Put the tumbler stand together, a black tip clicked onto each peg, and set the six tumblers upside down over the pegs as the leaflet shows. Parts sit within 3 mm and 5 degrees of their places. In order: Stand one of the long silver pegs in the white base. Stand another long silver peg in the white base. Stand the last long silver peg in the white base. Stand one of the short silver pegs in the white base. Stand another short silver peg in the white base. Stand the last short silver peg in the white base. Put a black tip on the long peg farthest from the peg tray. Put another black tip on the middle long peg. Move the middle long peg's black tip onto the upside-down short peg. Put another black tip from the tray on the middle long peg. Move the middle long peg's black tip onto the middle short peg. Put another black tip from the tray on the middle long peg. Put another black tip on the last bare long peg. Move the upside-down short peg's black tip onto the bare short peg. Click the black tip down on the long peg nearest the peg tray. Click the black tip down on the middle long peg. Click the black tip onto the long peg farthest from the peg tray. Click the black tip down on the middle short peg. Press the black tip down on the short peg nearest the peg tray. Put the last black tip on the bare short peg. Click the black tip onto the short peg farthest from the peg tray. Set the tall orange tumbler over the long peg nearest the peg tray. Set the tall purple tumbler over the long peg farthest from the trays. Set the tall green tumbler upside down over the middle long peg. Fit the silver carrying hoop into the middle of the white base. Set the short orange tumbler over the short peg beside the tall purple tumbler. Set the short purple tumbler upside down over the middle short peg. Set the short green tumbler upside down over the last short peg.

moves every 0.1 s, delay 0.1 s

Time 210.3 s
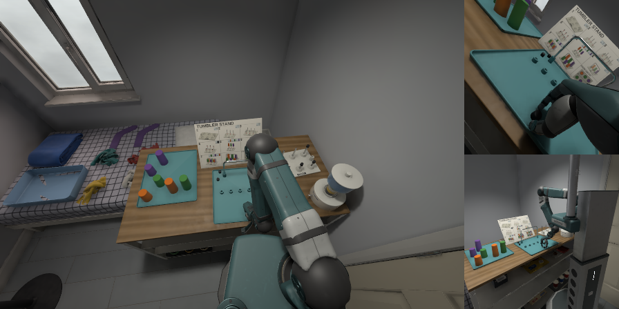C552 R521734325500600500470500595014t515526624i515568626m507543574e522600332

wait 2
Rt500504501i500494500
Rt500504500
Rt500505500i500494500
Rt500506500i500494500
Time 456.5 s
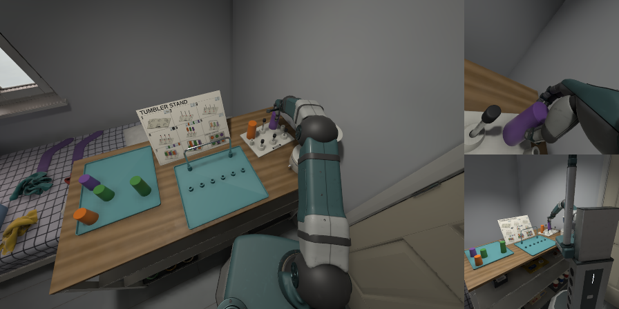C552 R565662449502598518510482598056t515509625i524580626m506580626e556581330

Ri500502500m500502500
R500495500t500502500
R500486500
R497479498
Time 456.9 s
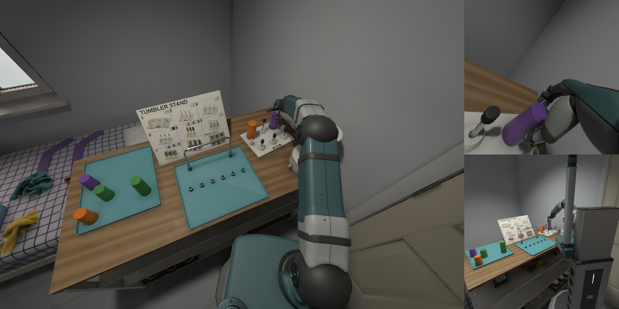C552 R565660449502598518510482598061t515509624i524584626m506585625e556580330

R490478494500498500500
R477480488499497500500
R465483483499495500500
R456485478499494500500
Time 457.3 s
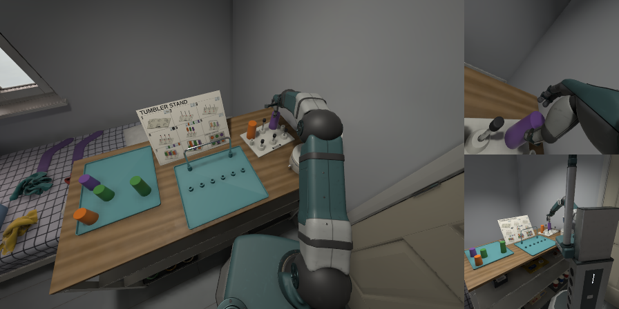C552 R558651446502598518507482598061t515509625i524584626m506585625e554573327

R453487475499493500500
R453489475498493500500
R452490474498492500500
R452491473498492500500
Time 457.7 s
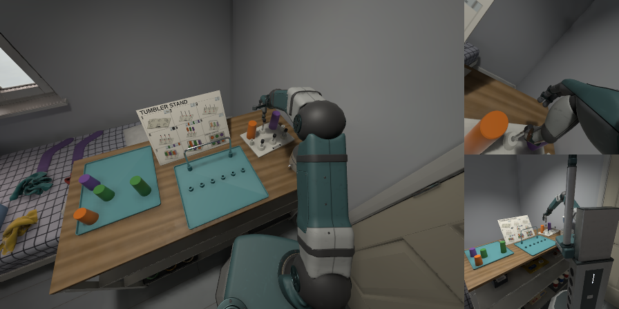C552 R539646435500599517496483599061t515509625i524584626m506585625e547562320

R453491472498493500500
R453491471498493500500
R453492470498492500500
R454492468498492500500
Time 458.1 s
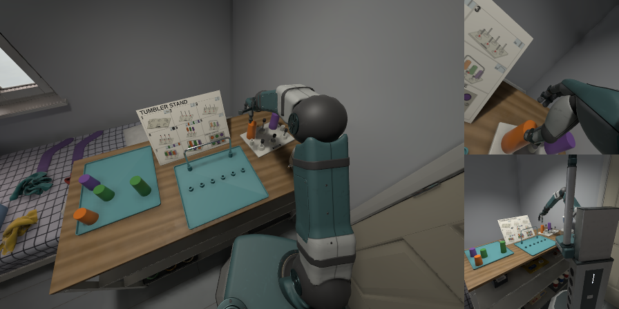C552 R519643423498599515485485598061t515509625i524584626m506585625e540554312

R455493467498492500500
R455494466497492500500
R456495466497491500500
R456497466498491500500
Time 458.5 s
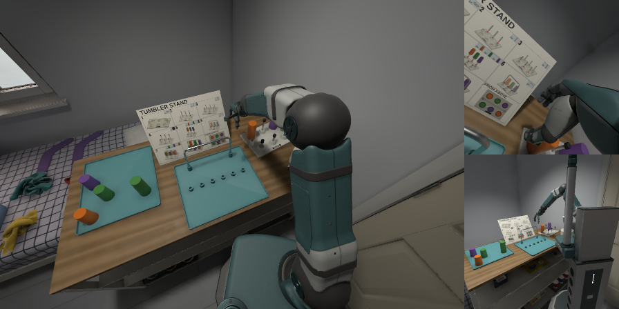C552 R499640407497599511472488595061t515509625i524584626m506585625e534546301

R455498465498491500500
R455499465498490499500
R455500466498490499500
R454503467498490500500
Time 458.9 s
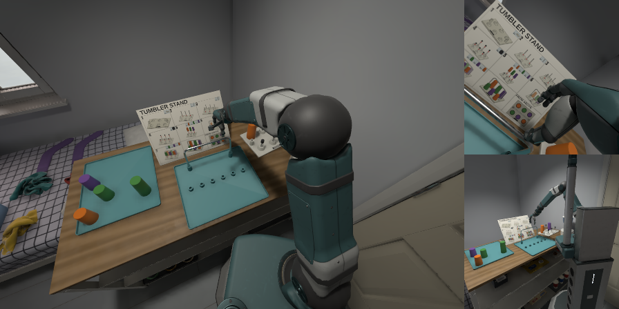C552 R483639394497600509460490591061t515509625i524584626m506585625e530544296

R453504468498490500500
R453505468498490499500
R453506469498490499500
R452507469498490500500
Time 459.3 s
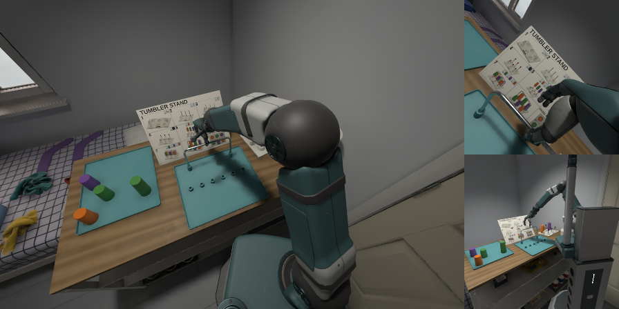C552 R464641381497600506447493584061t515509625i524584626m506585625e524543292

R452508469498490500500
R452509469498490499500
R453509469498490499500
R454509469499490500500
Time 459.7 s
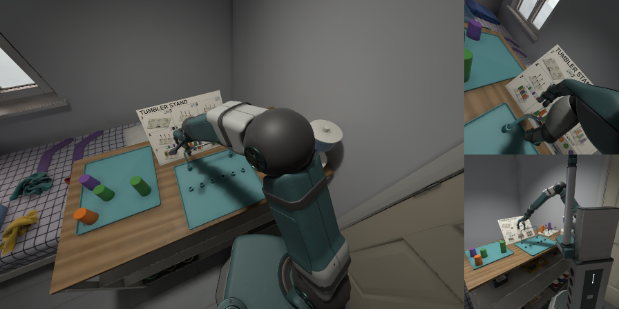C552 R444645368498600503435496576061t515509625i524584626m506585625e517545291

R454510468499491500500
R455511466499491500500
R455510467499491499500
R455510467499491499500
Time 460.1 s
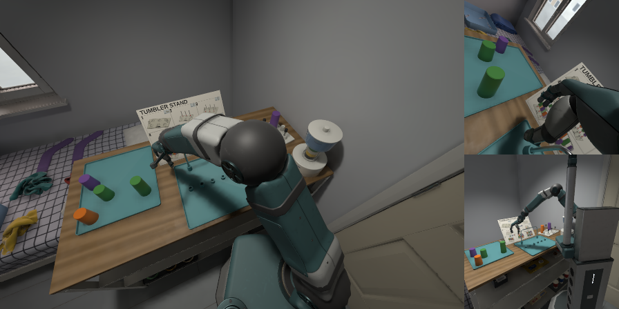C552 R423650353499600501424499565061t515509625i524584626m506585625e505550289

R455510467499491500500
R455509469500491500500
R456507472500492500500
R463505478499494500500
